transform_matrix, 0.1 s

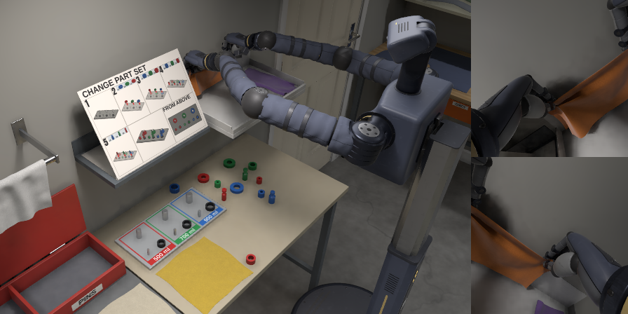R 821 -88 510, 50 -2 -87, 87 3 50, 0, tips 15 41 124, 21 51 126, 3 48 126, -12 47 122, -28 49 109. L 830 108 510, 50 -2 -87, -86 11 -50, 0, tips 14 -43 124, 22 -53 126, 2 -51 126, -13 -47 122, -28 -49 109. Base. Camera -308 1377 1431, 46 -64 -62, -79 -61 4
right matrix: -0.012 0.866 0.500 0.821 0.999 0.027 -0.023 -0.088 -0.034 0.499 -0.866 0.510; gripper: 0.000; thumb: 0.015 0.041 0.124; index: 0.021 0.051 0.126; middle: 0.003 0.048 0.126; ring: -0.012 0.047 0.122; little: -0.028 0.049 0.109
left matrix: -0.107 -0.861 0.496 0.830 -0.994 0.111 -0.022 0.108 -0.036 -0.496 -0.868 0.510; gripper: 0.000; thumb: 0.014 -0.043 0.124; index: 0.022 -0.053 0.126; middle: 0.002 -0.051 0.126; ring: -0.013 -0.047 0.122; little: -0.028 -0.049 0.109
base: 0.000 0.000 0.000

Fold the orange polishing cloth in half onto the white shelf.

right matrix: -0.011 0.866 0.500 0.822 0.999 0.027 -0.024 -0.088 -0.034 0.500 -0.866 0.503; thumb: 0.020 0.078 0.103; index: 0.018 0.027 0.113; middle: 0.006 0.036 0.120
left matrix: -0.107 -0.861 0.497 0.831 -0.994 0.111 -0.022 0.109 -0.037 -0.496 -0.868 0.503; thumb: 0.021 -0.082 0.101; index: 0.018 -0.027 0.113; middle: 0.005 -0.036 0.118
